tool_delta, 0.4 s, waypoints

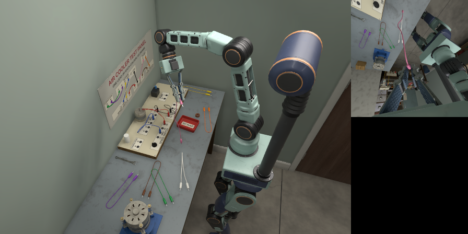R 5 763 865, 24 81 -54, 92 0 40, 11. Base. Camera 1245, -1 72 69, 100 2 0

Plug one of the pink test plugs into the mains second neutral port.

R635541511479527462489 B500500500
